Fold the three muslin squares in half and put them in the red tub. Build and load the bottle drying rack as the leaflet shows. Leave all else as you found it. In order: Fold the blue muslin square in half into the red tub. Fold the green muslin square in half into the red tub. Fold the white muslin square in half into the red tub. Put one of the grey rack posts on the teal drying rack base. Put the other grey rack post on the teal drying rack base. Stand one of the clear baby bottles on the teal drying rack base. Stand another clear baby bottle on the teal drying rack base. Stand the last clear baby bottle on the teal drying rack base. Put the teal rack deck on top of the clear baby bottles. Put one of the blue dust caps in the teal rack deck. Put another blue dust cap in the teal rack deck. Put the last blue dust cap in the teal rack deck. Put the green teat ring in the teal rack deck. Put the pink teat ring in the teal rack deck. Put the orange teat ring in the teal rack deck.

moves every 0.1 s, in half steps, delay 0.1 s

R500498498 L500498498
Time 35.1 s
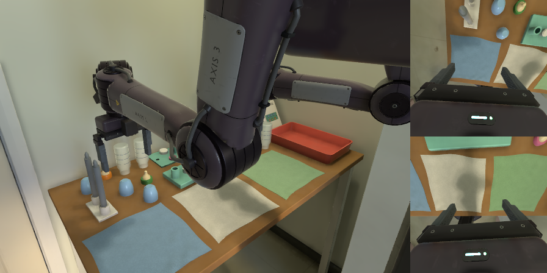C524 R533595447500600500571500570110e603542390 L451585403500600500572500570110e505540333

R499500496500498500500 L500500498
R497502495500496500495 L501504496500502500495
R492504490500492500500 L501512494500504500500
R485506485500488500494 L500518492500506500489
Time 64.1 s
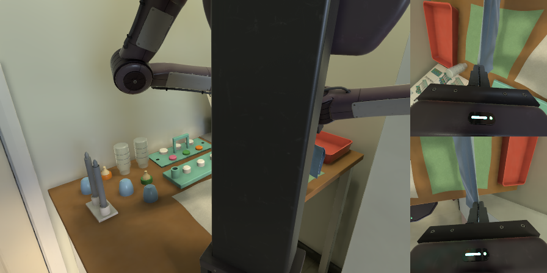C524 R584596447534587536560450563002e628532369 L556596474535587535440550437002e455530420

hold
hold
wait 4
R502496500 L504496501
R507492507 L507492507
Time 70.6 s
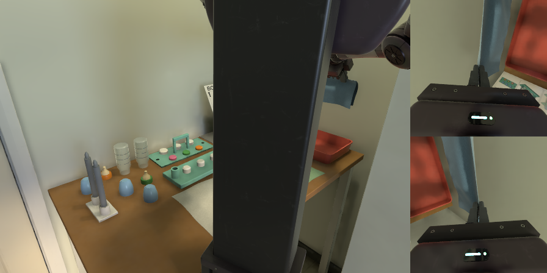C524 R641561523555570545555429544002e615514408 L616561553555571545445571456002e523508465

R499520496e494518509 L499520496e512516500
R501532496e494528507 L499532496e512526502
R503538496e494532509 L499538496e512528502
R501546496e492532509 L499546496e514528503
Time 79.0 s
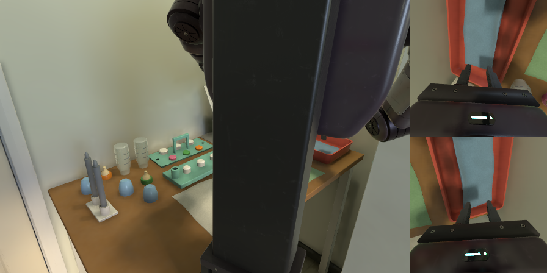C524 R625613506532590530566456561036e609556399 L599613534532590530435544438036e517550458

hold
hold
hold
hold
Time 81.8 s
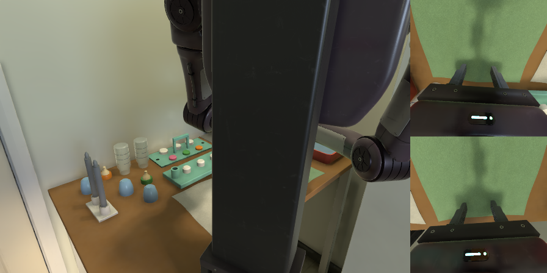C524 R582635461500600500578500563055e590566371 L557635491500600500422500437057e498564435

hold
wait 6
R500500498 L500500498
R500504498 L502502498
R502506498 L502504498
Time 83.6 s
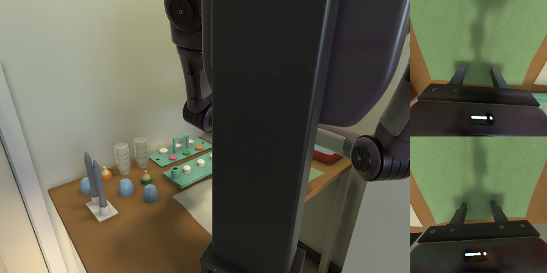C524 R582637461501600500578500563055e590566372 L557637491500600499422500437057e498563436

R500500498
R500502498 L500500498
R500504498 L500504498
R500504498 L500504498
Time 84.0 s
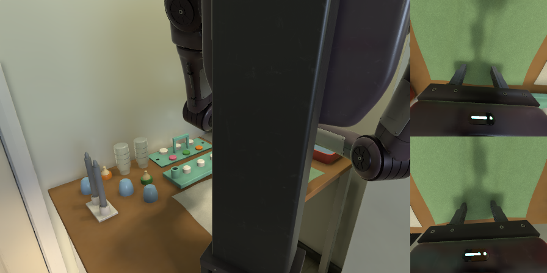C524 R582638461501600500578500563055e590566372 L557638491500600499422500437057e498563437

R500504498 L500504498
L500504498500500500497
hold
hold
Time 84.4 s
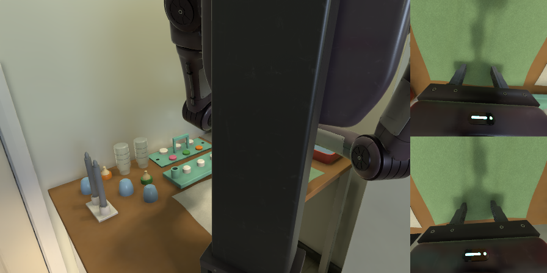C524 R582638461500600500578500563055e590566372 L557638491500600500422500437057e498563437

L500502498500500500509
R501506496
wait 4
R501504496500500500495 L499502496500500500495
hold
hold
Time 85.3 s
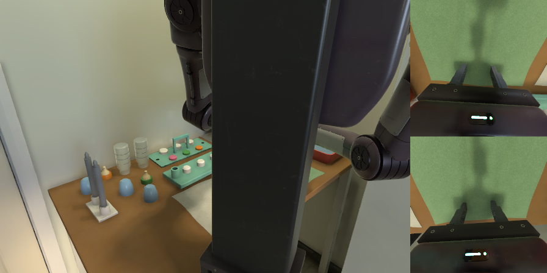C524 R582638461500600500578500563055e590566372 L558638491500600500422500437055e498563437

hold
hold
L500504498
R500506498500502500495 L500504498500500500495
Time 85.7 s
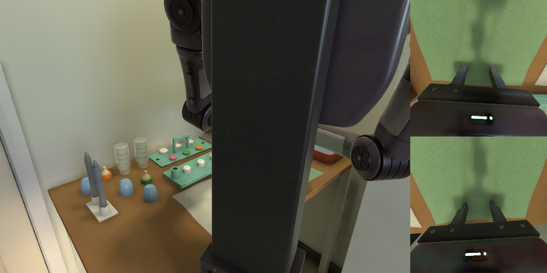C524 R582638461500600500578500563051e590566372 L557638491500600500422500437051e498563437

hold
R501504496
hold
R501504496500500500494 L500504498500500500494
hold
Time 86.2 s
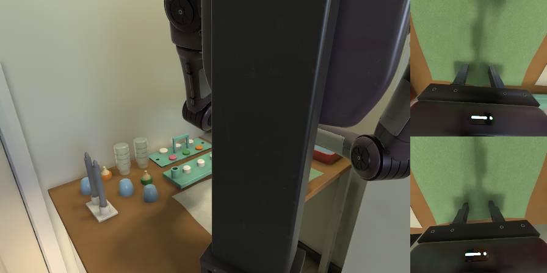C524 R582638461500600500578500563041e590566372 L558638491500600500422500437042e498563437

L499504496
R502502498
R503504496500500500495 L499502496500500500495
hold
R501504496 L500504498
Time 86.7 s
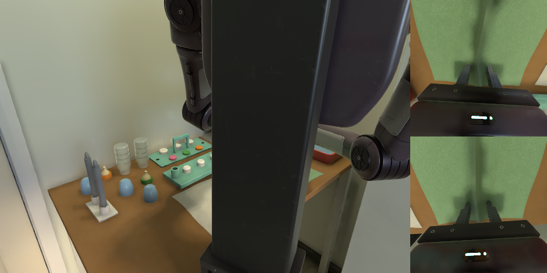C524 R582638461500600500578500563037e590566372 L557638491500600500422500437037e498563437

hold
R501504496500500500495 L500504498500500500494
hold
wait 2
R503504496500500500494 L499502496500500500495
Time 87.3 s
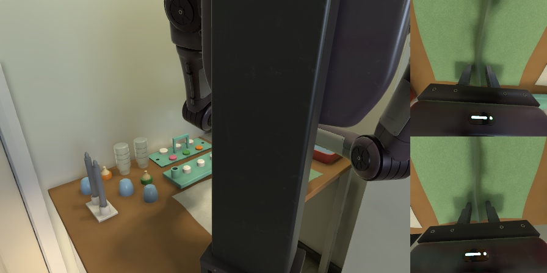C524 R582638461500600500578500563032e590566372 L557638491500600500422500437032e498563437

hold
L500504498
R501504496
R501504496498500498495 L500504498500500500495
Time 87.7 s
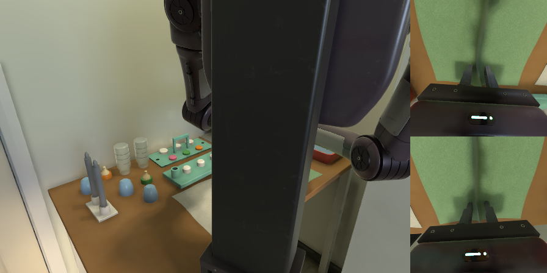C524 R582638461500600501578500563027e590566372 L557638491500600500422500437027e498563437

hold
hold
hold
R503504496500500500495 L499502496500500500494
hold
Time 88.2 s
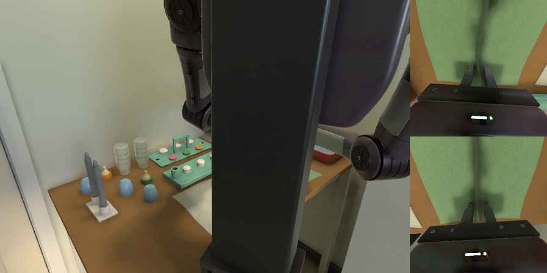C524 R582638461501600500578500563018e590566372 L557638491500600500422500437018e498563437

L500504498
hold
R503506496500502500495 L500504498500498500495
hold
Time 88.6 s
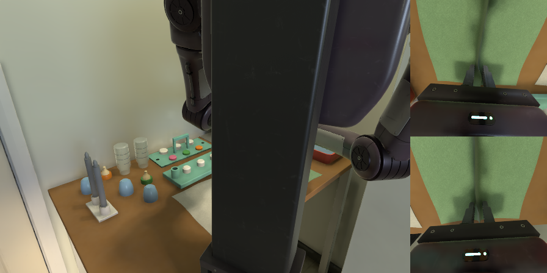C524 R582638461500600500578500563014e590566372 L557638491500600500422500437014e498563437

R503504496500500500500 L499504496500500500500
hold
R503504496500500500495 L500502498500500500495
L500504498
R501504496
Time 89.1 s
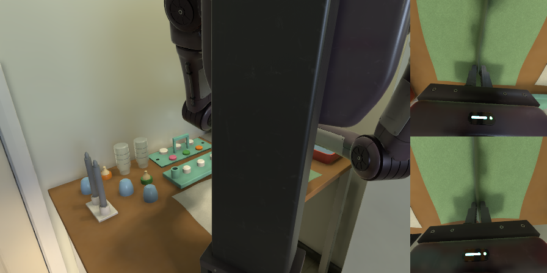C524 R582638461500600500578500563009e590566372 L558638491500600500422500437008e498563437

hold
R501506496500500500497 L499504496500500500497
R501504496
R503504496500500500504 L499504496498500500505
hold
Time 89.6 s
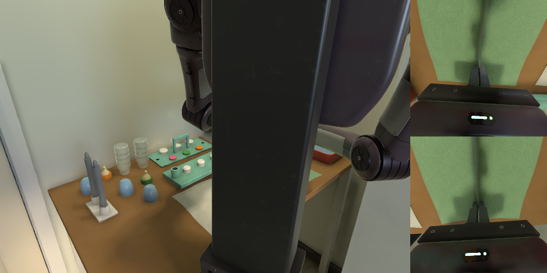C524 R582638461500600500578500563003e590566372 L558638491500600500422500437002e498563437

R503504496500502498495 L499506496500500500495
hold
R503504496498500500500
L497504495
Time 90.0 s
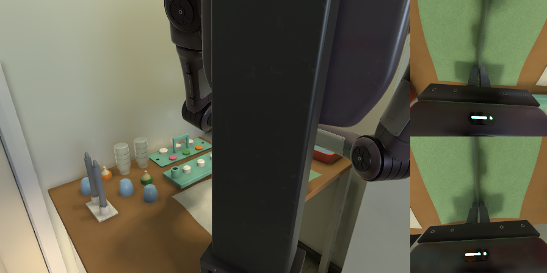C524 R582638461500600501578499563005e590566372 L558638491501600500422501437002e497563437

R501506496
hold
hold
R503504496
L499506496
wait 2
R501500496 L499502496
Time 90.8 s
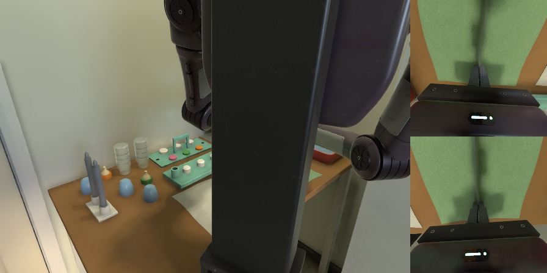C524 R582638461500600500578500563002e590566372 L558638491501600500422501437002e497563437

R501490496e500486502 L499490496e502484502
R501472496e500468502 L499474496e501466504
R500456498e500458502 L498456498e504458503
R501446496e500458500 L499444496e508460500
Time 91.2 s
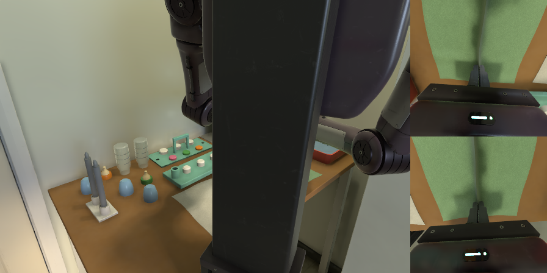C524 R582634461500600500578500563002e590563372 L557634491501600500422500437002e497560437

R501452496e500460502 L501450496e508460502
R500460498e499460504 L500460498e505458505
R500462500e499460504 L500460500e505458505
R500462498e499460504 L500460500e503458505
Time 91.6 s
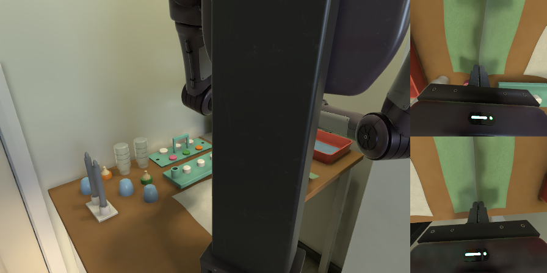C524 R582622461500600500578500563002e590552372 L557623491501600500422500437002e498549436

R500460498e500460502 L500460498e503458505
R501460496e499460504 L499460496e503458505
R501464496e499460504 L499464496e501458504
R500474498e499458506 L501472496e500456508
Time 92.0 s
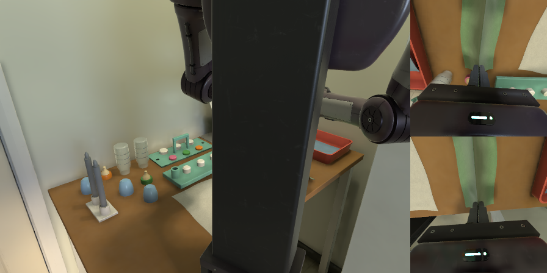C524 R582614461500600500578500563002e590543372 L557614491501600500422500437002e497540436

R500486498e499474506 L500486498e500472508
hold
hold
hold
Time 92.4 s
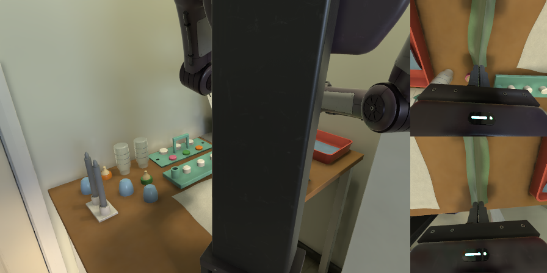C524 R582612461500600500578500563002e590540372 L557613491501600500422500437002e497537437

hold
hold
hold
R502494498502500498500 L502492498
R504486501505500497500 L502486498503500496500
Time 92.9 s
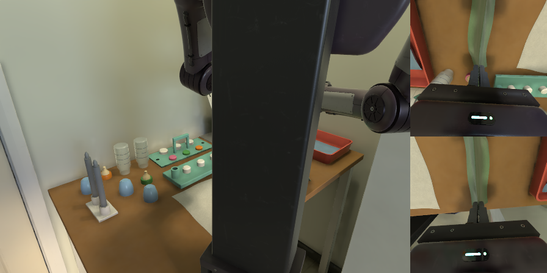C524 R582612461501600500578499563002e590540372 L558612491501600500422500437002e497537437

R508476502506500493500 L506476499507500493500
R512466502508498489500 L508466502510498490500
R515454505513498486500 L513452505513498486500
R519446508516498483500 L517446508516498483500
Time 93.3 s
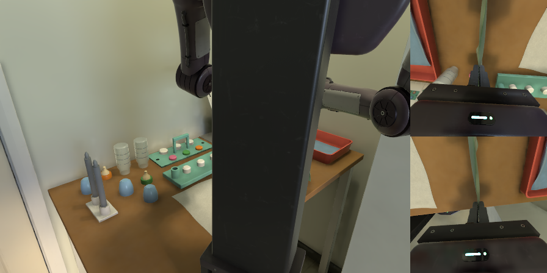C524 R584605462509599507577489563002e596541369 L559605492509599507423511437002e493538434

R523442515516498481500 L521440515516498481500
R530440521517498479500 L527438520517498479500
R536440526519498479500 L532440525519500479500
R539442530518498481500 L537442530518500481500
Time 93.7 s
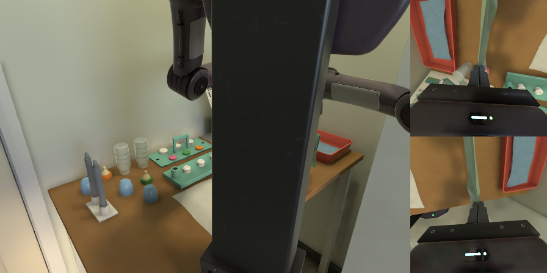C524 R590592467524595521572468561002e609539371 L565592497524595520427531439002e488538432

R540444535516500481500 L540444535518498481500
R543446538516500481500 L541446537519498479500
R543450539516498483500 L541448537516498481500
R543454539516498483500 L541452539514498482500e507494518
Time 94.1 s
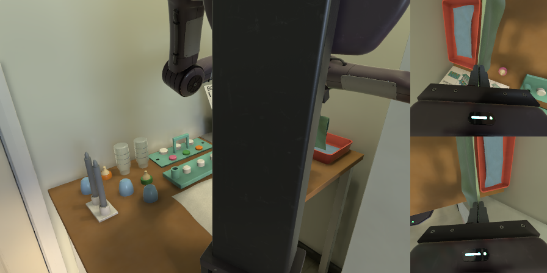C524 R600580476537587532566451557002e620533377 L574580505536587532434549443002e485536437

R544458542513500484500 L543458541513500484500
R544464544511500488500 L542464543511500488500
R544470546508500491500 L543468548508500489500
R545474548506500493500 L545474548508500491500
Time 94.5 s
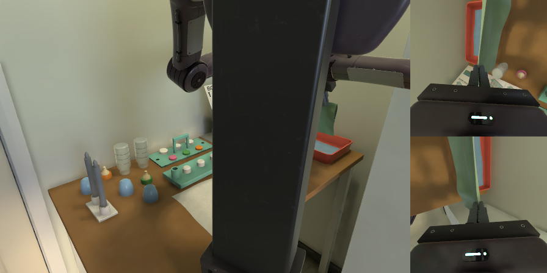C524 R610572486545580539561440552002e625529383 L584572516545581539439559447002e490534442

R545478548506500493500 L545478550507500495500
R545480550505502495500 L545480550505502495500
R545482550505502497500 L545480550505502495500
R543482550505500495500 L545482550505500495500
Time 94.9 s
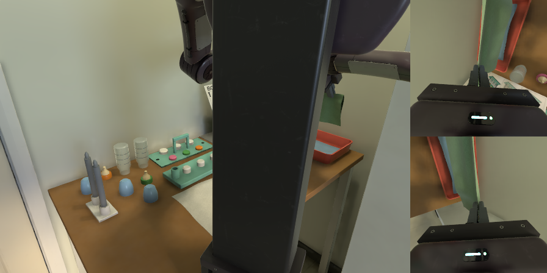C524 R620568498548577541559436550002e623526390 L595568528548577541441564450002e499529451

R543482548505500495500 L544482552505500497500
R545480548505502495500 L545480550503502496500
R545480550 L545480550503502495500
R543482550505500497500 L545482550505500495500
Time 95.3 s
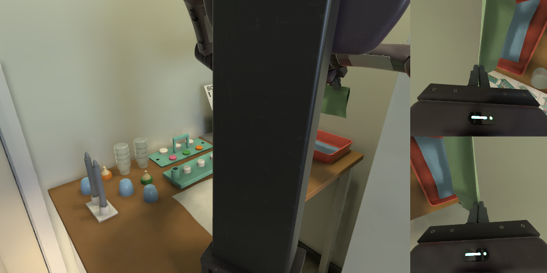C524 R630564510551574543557433548002e621521397 L605565540551575543443567452002e510522458

R540484545505500495500 L541482547505500495500
R537484538 L537482540
R528484530503502496500 L528486530503502496500
R522488523 L522488523
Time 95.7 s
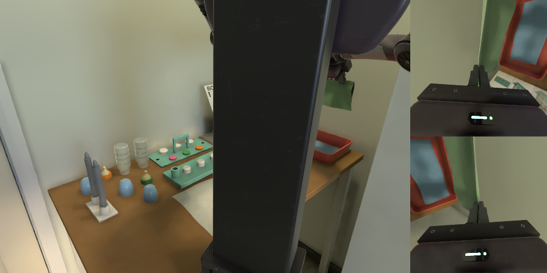C524 R639562520554572544556430546002e619515405 L614562550554572544444569454002e520511464

R515490515502500498500 L513490515502500498500
R509494508502500498500 L509492506
R504496501 L502496500
hold
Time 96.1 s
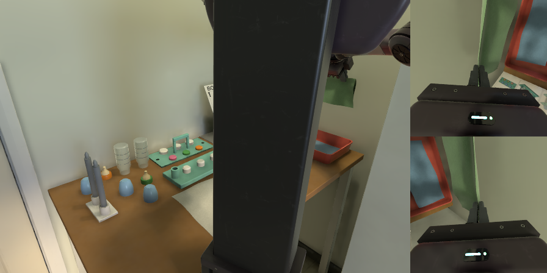C524 R641561523555571545555429545002e618513407 L617561553554571544445570455002e525507465

hold
hold
hold
L495496493
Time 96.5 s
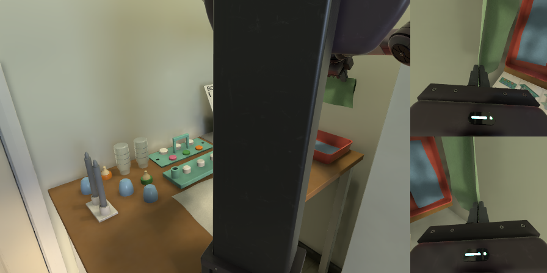C524 R641561523555571545555429545002e618513407 L617561553554571544445570455002e525507465

hold
L495496493
hold
hold
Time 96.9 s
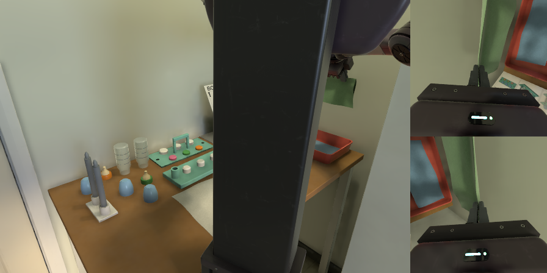C524 R641561523555571545555429545002e618513407 L616561553554571544445570455002e524508465

hold
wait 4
L497498495
R501504496e491506506 L497506495e511504498
R501516496e491518506 L499516496e511516498
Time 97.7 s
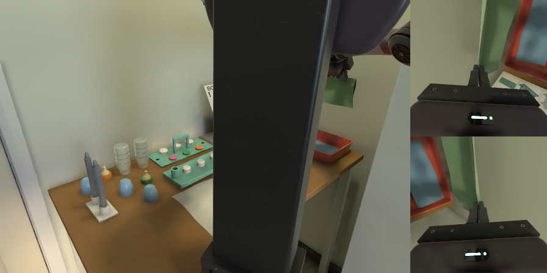C524 R641561523555571545555429545002e618514407 L616561553554571544445570455002e524509465

R499530496e493526507 L499528494e510524502
R501536496e494532507 L499536496e508528502
R501546496e493536507 L499546496e510532502
R499554496e490538508 L499552496502500498500e512532502
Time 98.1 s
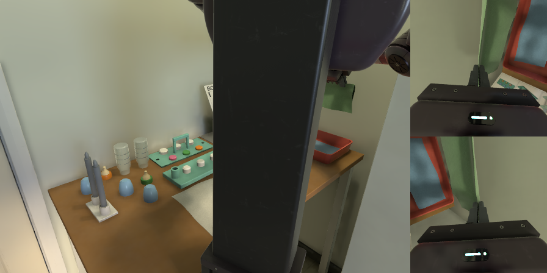C524 R641569523555571545555429545002e618522407 L616569553554571544445570455002e524517465

R499546496e492536509 L497544495e510530502
R499534496e494532507 L497534495e510528502
R499532496e494532507 L497532495e512526502
R501534496e494532507 L497534495e511526504
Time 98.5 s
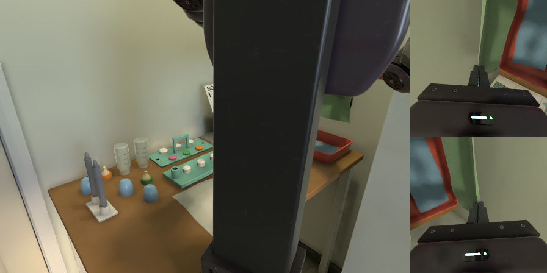C524 R641579523555571545555429545002e617531407 L616579553555571545445571456002e524526464

R501536496e494534507 L499536496e511526504
R501538496e494534507 L499536496e512528502
R499536496e494534507 L497534495e510528502
R499532496e494532507 L497530495e509528504
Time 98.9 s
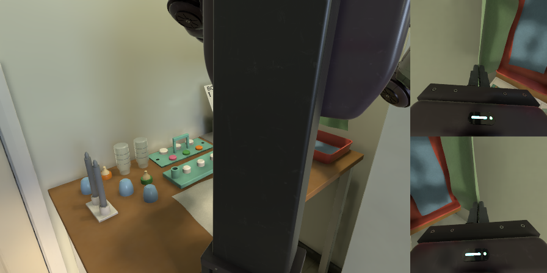C524 R641588523555571545555429545002e617540407 L617588553555571545445571456002e524535464

R499532496e494532507 L497532495e510528502
R501534496e494532507 L497536495e512526502
R501534496e494532507 L497536495e509526504
R500536498e496532507 L499532496e509526504
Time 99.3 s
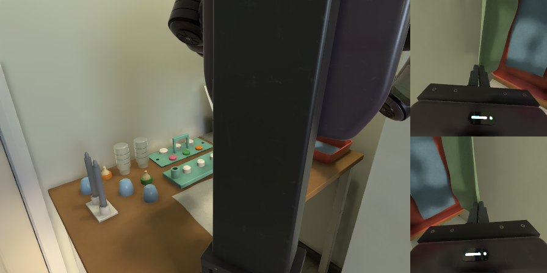C524 R641596523555571545555429545002e617548407 L616597553555571545445571456002e524543464

R498536498e496534507 L499534496e510528502
R501538496e495536505 L497536495e512530502
R501534496e495536505 L497534495e510530502
R499526496e499534506 L499524494e507530504
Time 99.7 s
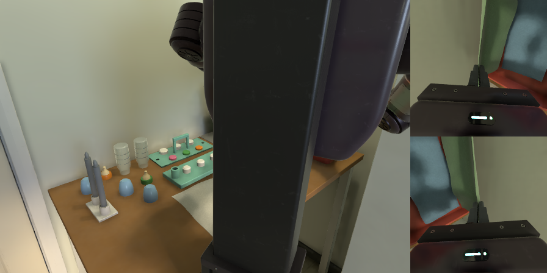C524 R641605523554571545555429545002e617557407 L616605553555571545445571456002e524552465

R499512496e499522506 L497512495e507518504
L497502495e509502504
L499498496500500500500
hold
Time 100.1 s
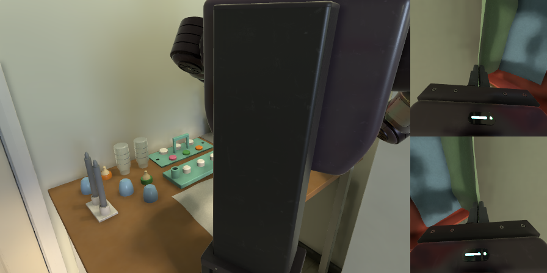C524 R641608523555571545555429545002e618561407 L616608553555571545445571456002e524556465

hold
hold
hold
hold
R499502496 L495498493
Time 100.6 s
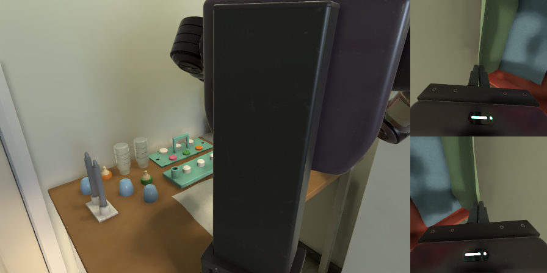C524 R641608523555571545555429545002e618560407 L616608553554571545445571455002e524555465

R495504493 L492502490
R490510488500500502500 L488508487498500502500
R489514485 L486514487
R487518483498500502500 L485516485498498502500
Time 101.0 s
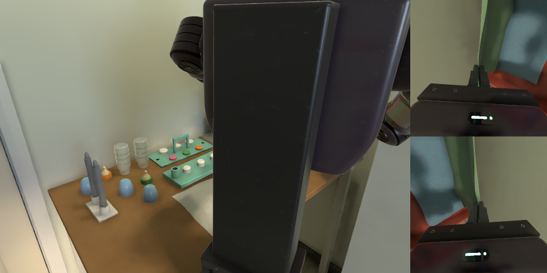C524 R639610521554571545556430545002e618562406 L615610551554572544444570455002e522558464

R485522483495500503500 L482520480497498504500
R486524481495498505500 L482522480495498505500
R486524481494498507500 L482522480494498507500
R488524481494498507500 L482524478494498507500
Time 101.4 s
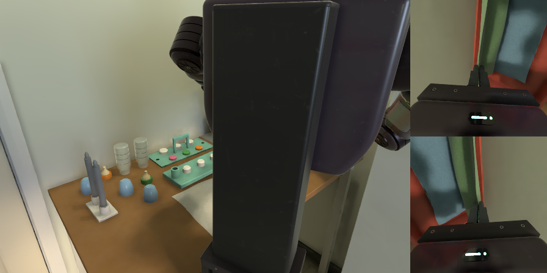C524 R636616518551575542558434548002e617565404 L611615547550575542443566451002e519561462

R486524481494498507500 L482526478494498507500
R486524481494498509500 L482522480494498509500
R486524481492498509500 L482524480492498509500
R485522483493498507500 L482524480493498507500
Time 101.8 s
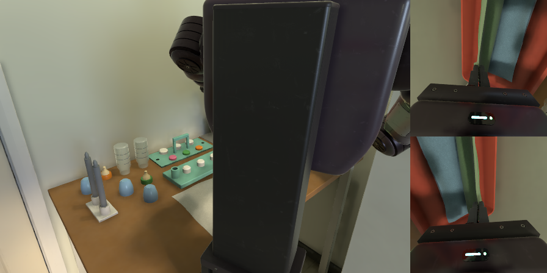C524 R633622514545580539561440552002e615567402 L607621543545580539439560447002e518563461

R484524480493498507500 L482524478492498509500
R484522480494498509500 L482522478492498509500
R486522481494496509500 L481520476492498509500
R486522479492496509500 L481522476492498509500
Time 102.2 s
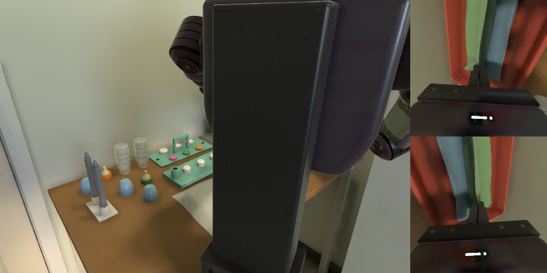C524 R630627511540584536563446556002e614569401 L604626540540585535437553443002e517564460

R484522480492498509500 L482520478492496509500
R485520483492498509500 L484518480494496509500
R489516483493498507500 L485516483494498507500
R493510486495498505500 L489512485495500505500
